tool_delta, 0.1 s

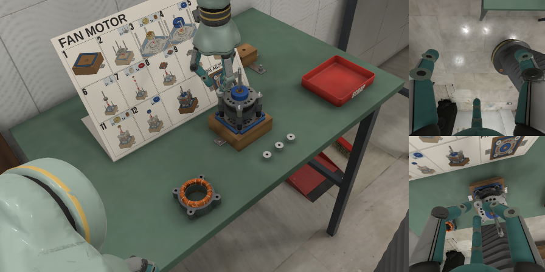R -7 524 667, 0 100 0, 100 0 -8, 24, tips 0 -20 147, 17 10 146, -18 10 147. L -127 444 124, 0 100 0, 35 0 94, 142, tips 0 82 147, 71 -41 147, -71 -41 147. Base. Camera 676, -5 72 69, 100 7 0

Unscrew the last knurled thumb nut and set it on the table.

R500502500500500500501t500500500i500500500m500500500 L500500500500500500500 B500500500
